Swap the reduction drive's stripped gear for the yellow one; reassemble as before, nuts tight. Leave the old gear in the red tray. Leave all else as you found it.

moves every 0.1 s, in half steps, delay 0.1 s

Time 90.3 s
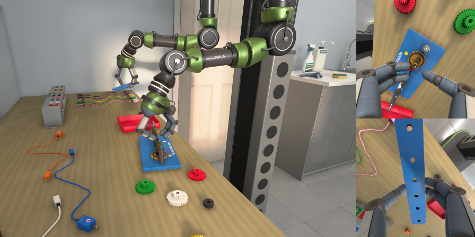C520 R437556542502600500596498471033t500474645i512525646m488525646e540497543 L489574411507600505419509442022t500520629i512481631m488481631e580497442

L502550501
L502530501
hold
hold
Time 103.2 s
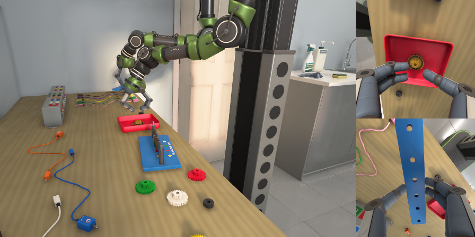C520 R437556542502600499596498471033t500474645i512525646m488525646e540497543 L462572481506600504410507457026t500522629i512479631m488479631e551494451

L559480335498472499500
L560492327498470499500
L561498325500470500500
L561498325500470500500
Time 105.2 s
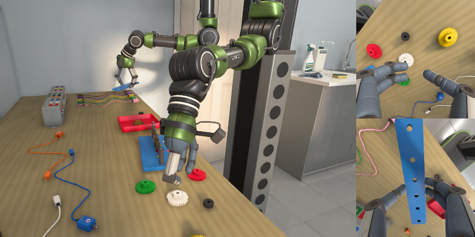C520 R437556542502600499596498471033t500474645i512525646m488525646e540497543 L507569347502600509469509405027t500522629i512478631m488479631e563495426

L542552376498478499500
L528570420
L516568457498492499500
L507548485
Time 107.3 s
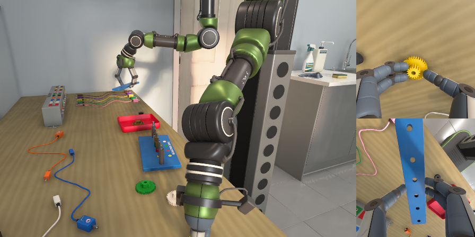C520 R437556542502600500596498471033t500474645i512525646m488525646e540497543 L513590329501600509479509403026t500522629i512478631m488479631e553488405

Lt500501501
hold
Lt500500501i500502500m500502500
Lt500496501i500505500m500505500
Li500505500m500505500
Lt500495501i500505500m500505500
Lt500495500i500500499m500499499
Lt500495500
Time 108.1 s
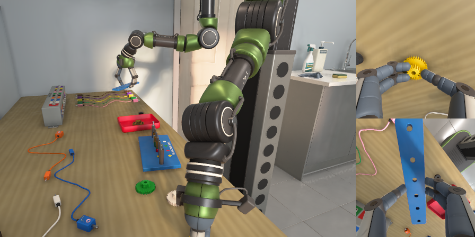C520 R437556542502600500596498471033t500474645i512525646m488525646e540497543 L513590329501600509479509403016t500517630i512483631m488483631e553488405

Lt500499500i500501500m500501500
Lt500500499i500504499m500504499
Lt500498498i500506498m500507498
Lt500496498i500506498
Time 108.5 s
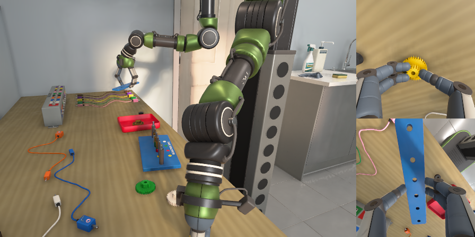C520 R437556542502600500596498471033t500474645i512525646m488525646e540497543 L513590329501600509479509403014t500515629i512484631m488483630e553488405

Lt500496498
L502484501
L502466501
L502436501
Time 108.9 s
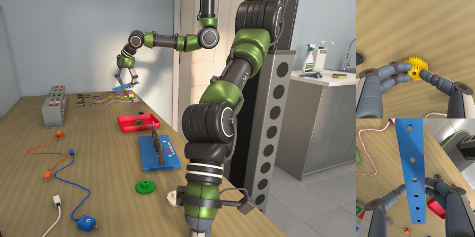C520 R437556542502600500596498471033t500474645i512525646m488525646e540497543 L513590329502600509479509403013t500515629i512485630m488484630e554488405

L501410503
L497394516500504500500
L490392535500508500500
L480414572500518500500
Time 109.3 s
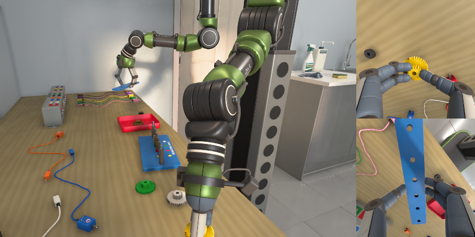C520 R437556542502600500596498471033t500474645i512525646m488525646e540497543 L513579329501600508479509403013t500515629i512485630m488484630e557491411

L468444613500528500500
L460472644500536500500
L454488662500540500500
L453494668500542500500
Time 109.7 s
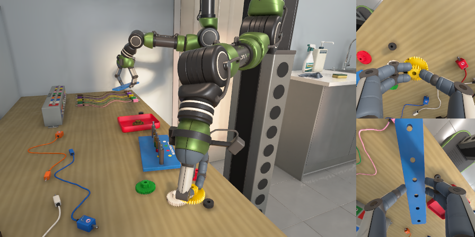C520 R437556542502600500596498471033t500474645i512525646m488525646e540497543 L509568343503600508467508406013t500515629i512485630m488484630e563495425

L452498670502544501500
L452500670503544499500
L452500670503544499500
L452500670502544501500
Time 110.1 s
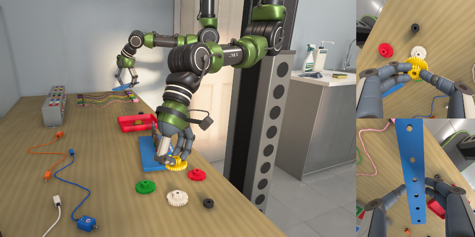C520 R437556542502600500596498471033t500474645i512525646m488525646e540497543 L500567372505600506444508418013t500515629i512485630m488484630e573497440

L452500670502544501500
L455502660502540501500
L459506646502536501500
L468514613502528501500
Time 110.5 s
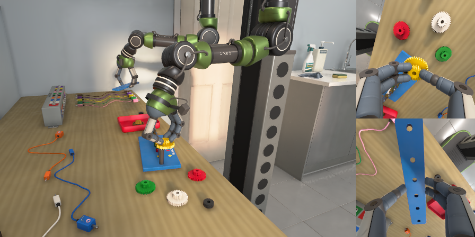C520 R437556542502600500596498471033t500474645i512525646m488525646e540497543 L494567395507600505428509431013t500515629i512485630m488484630e579497443

L479526578502520501500
L488526545
hold
hold
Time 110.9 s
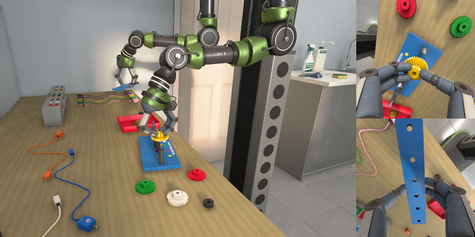C520 R437556542502600500596498471033t500474645i512525646m488525646e539497543 L489570410508600504420509441013t500515629i512485630m488484630e580497442

hold
hold
L502504501502500501500
L502506501504500502500
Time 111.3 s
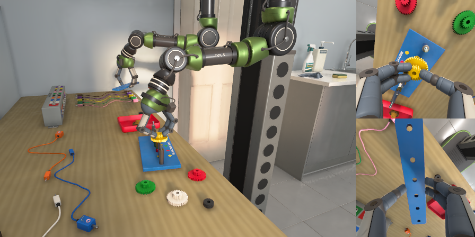C520 R437556542502600500596498471033t500474645i512525646m488525646e540497543 L489571411507600505419509441013t500515629i512485630m488484630e580497442

L502510501
L502512501
L503518499
L503524499501500498500
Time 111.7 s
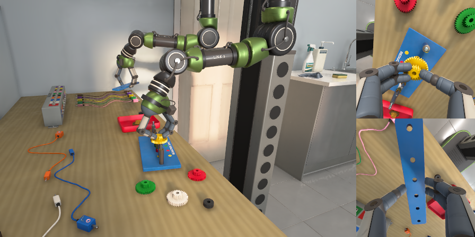C520 R437556542502600500596498471033t500474645i512525646m488525646e540497543 L489573411507600507419509442013t500515629i512485630m488484630e580497442

L503534499
L502544501
L502554501
L502556501
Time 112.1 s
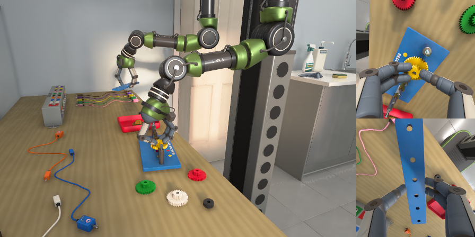C520 R437556542502600500596498471033t500474645i512525646m488525646e540497543 L489579411508599507419510442013t500515629i512485630m488484630e578497442

L502546501
L502534501
L502520501
hold
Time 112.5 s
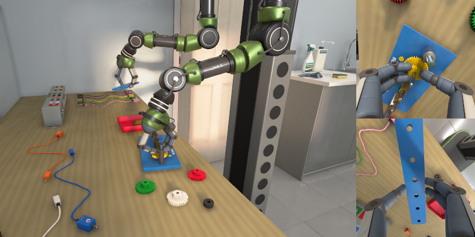C520 R437556542502600500596498471033t500474645i512525646m488525646e540497543 L489586411508599507419510442013t500515629i512485630m488484630e576497441

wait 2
Lt500497499i500503499m500503499
L502498501500498500500t500499500i500501500m500501500
L502484501t500501500i500499500m500499500
L502466501500500500500t500502500i500498500m500498500
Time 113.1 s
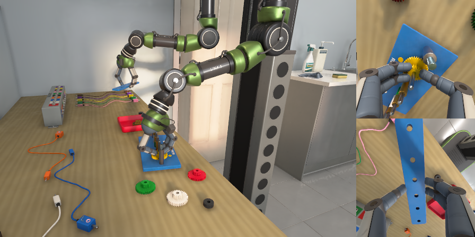C520 R437556542502600500596498471033t500474645i512525646m488525646e540497543 L489586411508599507420510441014t500515629i512484631m488484631e576497441

L502436501t500503500i500496500m500496500
L503416503500504500500t500503500
L497420521499508502500t500503500m500498500
L492440540497514501500
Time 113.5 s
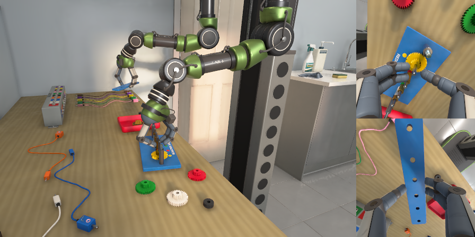C520 R437556542502600500596498471033t500474645i512525646m488525646e540497543 L489577411508599507419510442020t500518629i512481631m488481631e578497442

L492480551497516501500t500502500
L490514550497516501500
L493546534
L495564520
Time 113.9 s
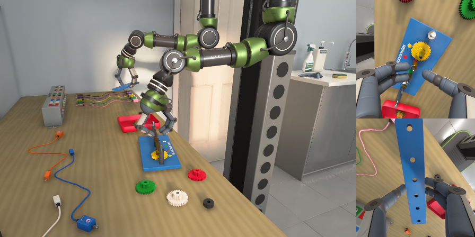C520 R437556542502600500596498471033t500474645i512525646m488525646e539497543 L487575419508600504414509449023t500520629i512480631m488480631e580497442

L499562506
L503550503
L504532502
hold
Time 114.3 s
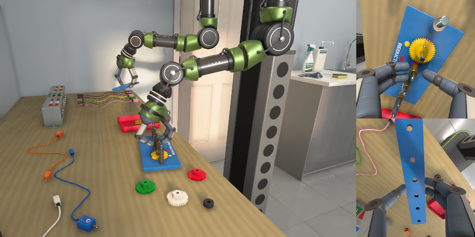C520 R437556542502600500596498471033t500474645i512525646m488525646e540497543 L487584420508600504414509450023t500521629i512480631m488480631e578497441

hold
hold
hold
Lt500496501i500505500m500504500
Lm500505500
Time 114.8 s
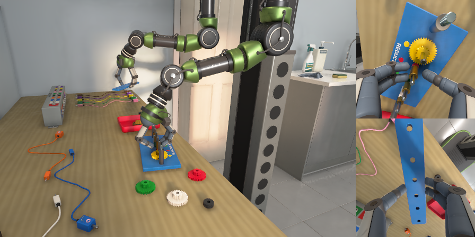C520 R437556542502600500596498471033t500474645i512525646m488525646e540497543 L487585420507600504414509450023t500521629i512481631m488480631e577497441

Lt500495500i500505500m500505500
Lt500495500i500505500m500505500
Lt500495500i500505500m500505500
Lt500495500i500505500m500505500
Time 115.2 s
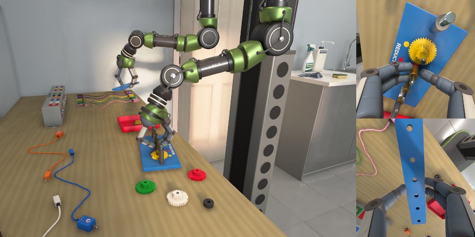C520 R437556542502600500596498471033t500474645i512525646m488525646e540497543 L487585420507600504414509450009t500514630i512487631m488487631e577497441

Lt500495500i500506500m500505500
Lt500499499i500501499m500500499
Lt500498498i500502498m500501499
Lt500496496i500503497m500503498
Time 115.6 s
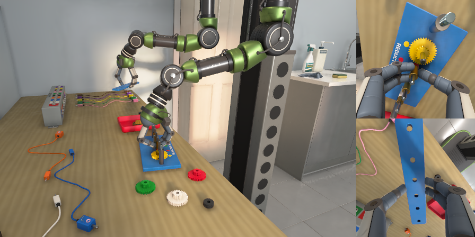C520 R437556542502600500596498471033t500474645i512525646m488525646e540497543 L487585420507600504414509450006t500512630i512489631m488489631e578497441

L503496499
L501482498t500496498
L502464501
L502446501
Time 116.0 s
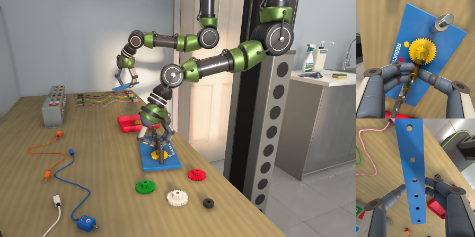C520 R437556542502600500596498471033t500474645i512525646m488525646e540497543 L487583420507600504414508450005t500511629i512489631m488490630e578497441

L502434501
L503428497
L505430489500498500500
L509446467500490500500
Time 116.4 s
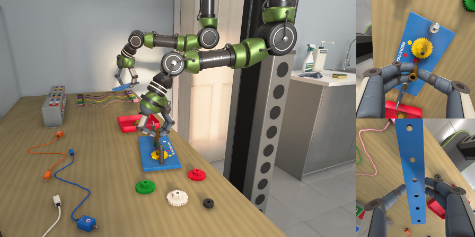C520 R437556542502600500596498471033t500474645i512525646m488525646e540497543 L487572420507600504414508450005t500511629i512489631m488490630e581497442

L514466447500482500500
L514498447501482498500
L510520459501486498500
L506524477
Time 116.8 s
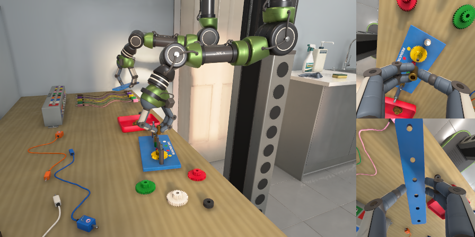C520 R437556542502600499596498471033t500474645i512525646m488525646e540497543 L488569413507600505418509443005t500511629i512489631m488490630e581497442

hold
hold
hold
hold
L502502501
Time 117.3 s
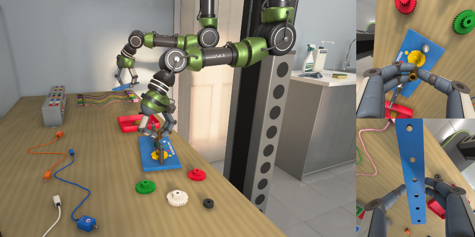C520 R437556542502600500596498471033t500474645i512525646m488525646e540497543 L489572411507600505420509441005t500511629i512489631m488490630e580497442

L502506501499500497500
L502510501500500496500
L504514502
L504518502
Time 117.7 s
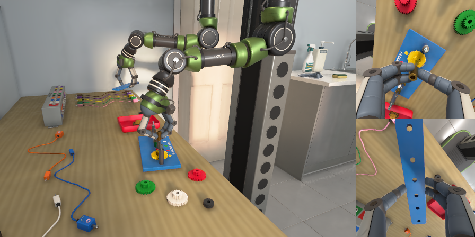C520 R437556542502600500596498471033t500474645i512525646m488525646e540497543 L489573411509599505420510441005t500511629i512489631m488490630e579497442

L504524502
L502534501
L503542499
L503542499
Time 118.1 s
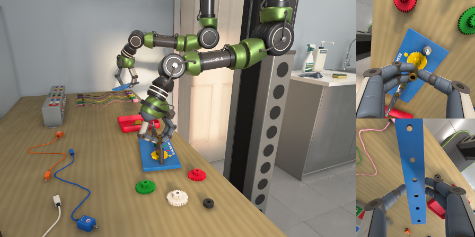C520 R437556542502600500596498471033t500474645i512525646m488525646e540497543 L489577411509599505420511441005t500511629i512489631m488490630e578497442

L503534499
L502522501
L502510501
hold
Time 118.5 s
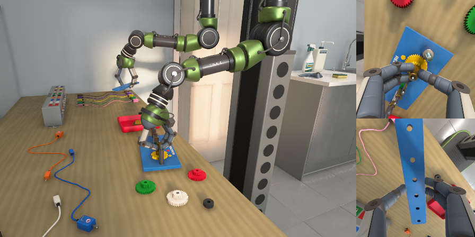C520 R437556542502600500596498471033t500474645i512525646m488525646e540497543 L489583411509599505420511441005t500511629i512489631m488490630e576497441

hold
L502500501500498500500t500498500i500503499
L502496501t500499500i500501500m500501500
L502480501t500501500i500499500m500499500
L504458500t500502499i500498500m500498500
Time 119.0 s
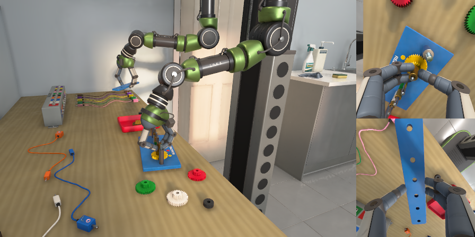C520 R437556542502600500596498471033t500474645i512525646m488525646e540497543 L489582411509599505420511441005t500512630i512489631m488489631e576497441

L512432492500498500500t500503500i500496500m500496500
L526418481500492500500t500504500i500495500m500495500
L556432455499480502500t500509500i500491500m500490500
L589458431499466502500
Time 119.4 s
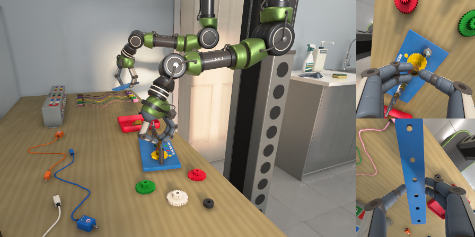C520 R437556542502600500596498471033t500474645i512525646m488525646e540497543 L490574410509599506421511440012t500515629i512486631m488486631e579497442

L616482411499454502500m500495500
L630498401499448502500
L616528411499454502500
L595556427499462502500
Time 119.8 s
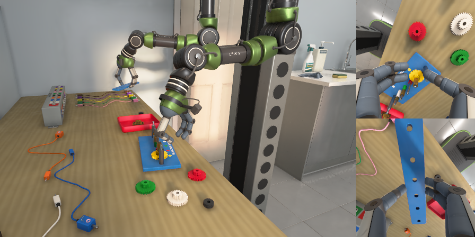C520 R437556542502600499596498471033t500474645i512525646m488525646e540497543 L508569396506600508438510422027t500522629i512479631m488479631e589496450

L561572453497476501500
L535570477
L515550492
hold
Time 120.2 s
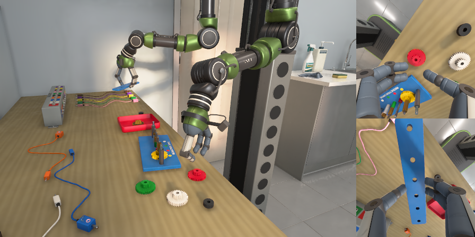C520 R437556542502600500596498471033t500474645i512525646m488525646e539497543 L517579389504600508448509415027t500523629i512478631m488479631e587496451

hold
hold
L502500501
hold
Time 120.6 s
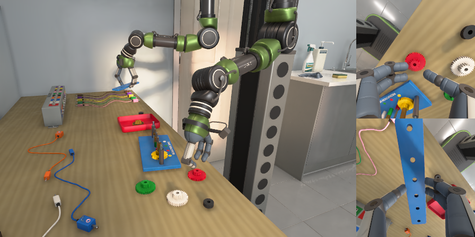C520 R437556542502600500596498471033t500474645i512525646m488525646e539497543 L517582389504600507449508415027t500523629i512478631m488479631e587496451

L500502500
L502508501
L503518503
L503530503
L503540503
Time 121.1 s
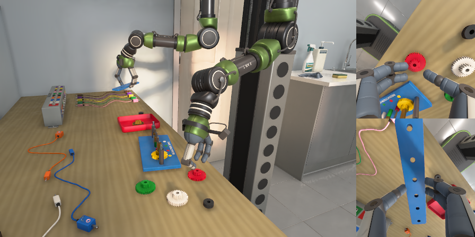C520 R437556542502600500596498471033t500474645i512525646m488525646e539497543 L517583389505600507449509415027t500523629i512478631m488479631e587496451

L504540502
L504534502
hold
L502510501
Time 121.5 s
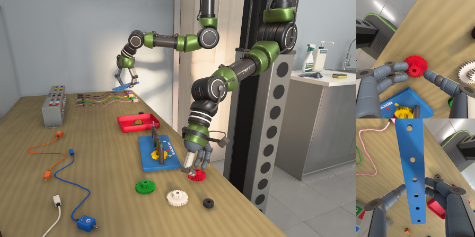C520 R437556542502600500596498471033t500474645i512525646m488525646e539497543 L518589389505600507449509415027t500523629i512478631m488479631e585496449

hold
hold
Lt500501501
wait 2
Lt500497501i500505500m500504500
Lt500496501m500505500
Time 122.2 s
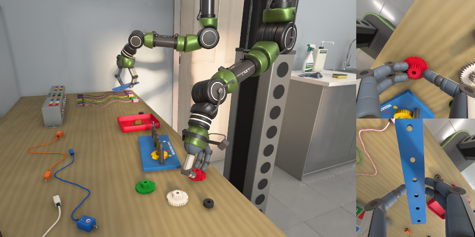C520 R437556542502600500596498471033t500474645i512525646m488525646e539497543 L517590389504600507449508415026t500522629i512478631m488479631e585496449

Lt500496501i500505500m500505500
Lt500496501i500500499m500505500
Lt500495500m500505499
Lm500501500
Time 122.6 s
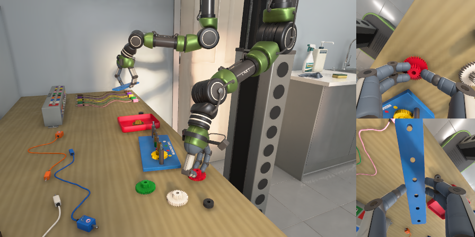C520 R437556542502600500596498471033t500474645i512525646m488525646e539497543 L517590389504600507449508415017t500517629i512482631m488484631e585496449

Lt500500499i500501500m500501500
Lt500499499i500503500m500503499
Lt500497498i500504499m500505498
Lt500496498i500504498
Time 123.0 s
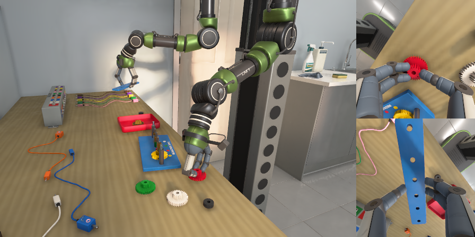C520 R437556542502600500596498471033t500474645i512525646m488525646e539497543 L518590389504600507449508415014t500515629i512483630m488485631e585496449

L503496499m500504498
L503480499t500495498i500503499m500505498
L502458501t500496498m500504498
L502428501t500497499i500502499m500503498
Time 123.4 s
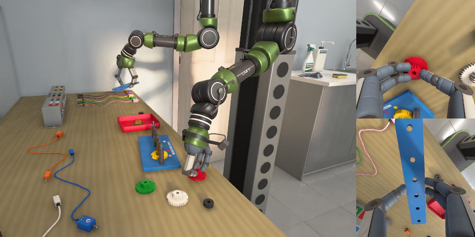C520 R437556542502600500596498471033t500474645i512525646m488525646e539497543 L518589389505600507449508415013t500514628i512483630m488485631e586496450

L498404504t500498499i500502499
L487394514500506500500
L472398531500514500500m500504498
L441424561500528500500t500497499i500503499
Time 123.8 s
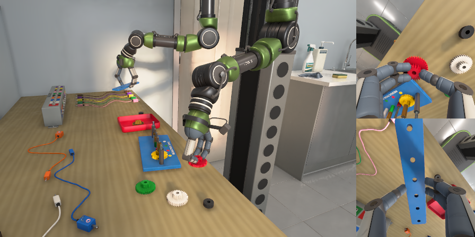C520 R437556542502600500596498471033t500474645i512525646m488525646e539497543 L517575390504600507448508415013t500515629i512483630m488485631e590495452

L415454588500540500500t500496498
L394478610503550499500m500505498
L385492619502554501500
L388498613502554501500
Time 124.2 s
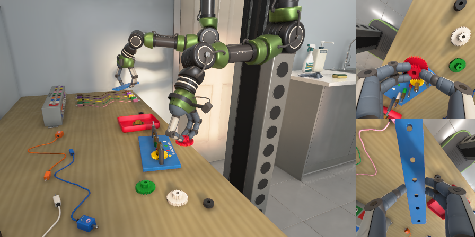C520 R437556542502600500596498471033t500474645i512525646m488525646e539497543 L504568403506600506431508428013t500514628i512483630m488485631e589496447

L402506602502548501500
L427516576502536501500
L454526551502522501500
L477524527502512501500
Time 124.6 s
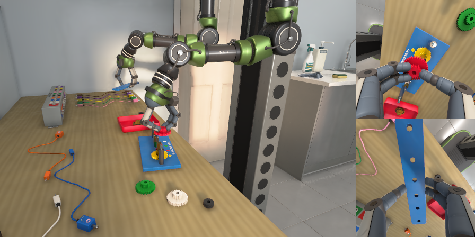C520 R437556542502600500596498471033t500474645i512525646m488525646e539497543 L490568417508600504417509445013t500514628i512484630m488486631e583497443

Lt500498499i500502499m500503498
L498506504
hold
hold
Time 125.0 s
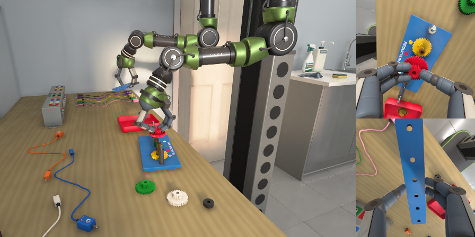C520 R437556542502600500596498471033t500474645i512525646m488525646e540497543 L487571420508600504414509450013t500515628i512484630m488485631e581497442

hold
L502502501501500503500
L502506501
L504512502503500503500
L504516502
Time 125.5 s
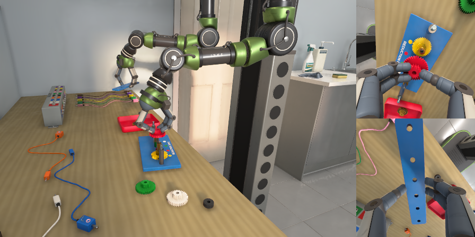C520 R437556542502600500596498471033t500474645i512525646m488525646e540497543 L487572420507600505414508450013t500515629i512484630m488485630e581497442

L504524502
L502532501
L502544501
L500552500
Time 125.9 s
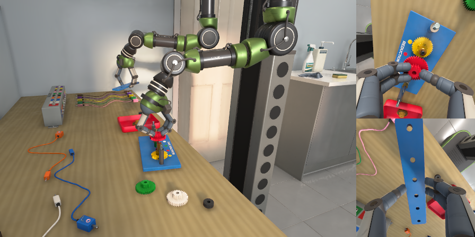C520 R437556542502600500596498471033t500474645i512525646m488525646e540497543 L487576420506600506414508450013t500515629i512484630m488485630e580497442

L502548501
L502538501
L502524501
hold
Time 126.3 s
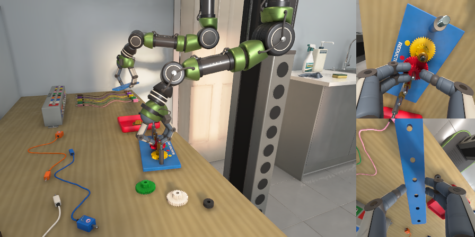C520 R437556542502600500596498471033t500474645i512525646m488525646e540497543 L487583420506600506414508450013t500515629i512484630m488485630e579497441

hold
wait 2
L503500499500498500500t500499500i500501500m500502500
L503496499t500499500i500500501m500500501
L502480501t500502500i500498500m500498500
